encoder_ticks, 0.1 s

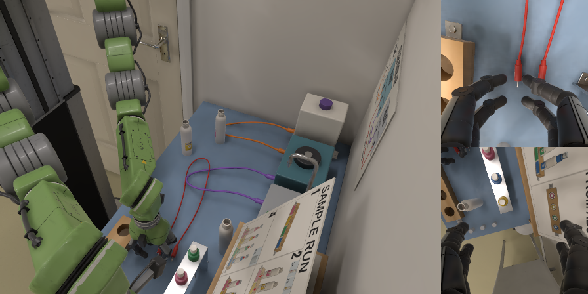R joints 27 13 60 44 117 155 101, 539 -417 276, 5 3 -100, 97 -22 4, 126, tips 18 -74 147, 18 74 147, -18 74 147, -18 -74 147. L joints -50 17 25 47 34 -107 -85, 397 -178 36, 0 1 -100, 98 19 0, 21, tips 18 19 146, 18 -19 147, -18 -19 146, -18 19 146. Torso joints 811. Base. Camera 710 -512 867, -27 65 -71, 91 41 3
2355,2199,2736,2546,3379,3815,3194,126,18,-74,147,18,74,147,-18,74,147,-18,-74,147,1479,2236,2332,2580,2433,828,1082,21,18,19,146,18,-19,147,-18,-19,146,-18,19,146,811,0,0,2048

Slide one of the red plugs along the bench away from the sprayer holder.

2355,2200,2735,2545,3379,3814,3195,126,18,-74,147,18,74,147,-18,74,147,-18,-74,147,1481,2243,2327,2575,2431,834,1078,21,18,19,146,18,-19,147,-18,-19,146,-18,19,146,811,0,0,2048
